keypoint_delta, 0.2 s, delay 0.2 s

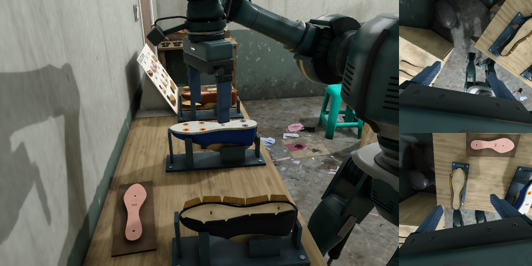R 7 205 553, 0 100 0, -40 0 91, 110. L 280 137 312, 0 100 0, -40 0 91, 110. Base. Camera 541, -2 43 90, 100 5 0

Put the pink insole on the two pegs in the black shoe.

R501500501499499499499499499 L501500500499500501499499501 B514494525
